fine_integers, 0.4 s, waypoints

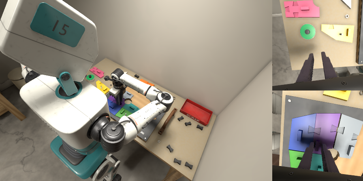R 349 -10 56, 0 -1 -100, 100 2 0, 24. L 330 320 137, 0 0 -100, 7 -100 0, 24. Base. Camera -87 -414 882, 55 34 -76, 58 -81 5
34934,-955,5626,21952,22406,-53,2412,32991,32020,13748,-31394,-1161,20,2421,0,0,0

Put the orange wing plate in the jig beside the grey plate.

43823,-2085,8089,14789,27650,-26,4812,32987,31983,13762,-31402,-1133,16,2421,0,1,3
